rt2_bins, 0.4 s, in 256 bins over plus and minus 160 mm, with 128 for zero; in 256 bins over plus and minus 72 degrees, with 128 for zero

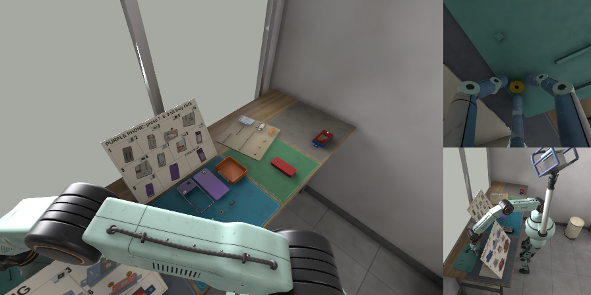R 507 420 25, 0 0 -100, 51 -86 0, 36, tips 0 -26 146, 23 13 147, -22 13 146. Base. Camera 27 155 768, 50 -47 -72, -69 -73 0

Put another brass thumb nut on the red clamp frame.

0 128 128 127 128 128 128 206 128 132 128 124 127 128 131 126 128 128 128 128
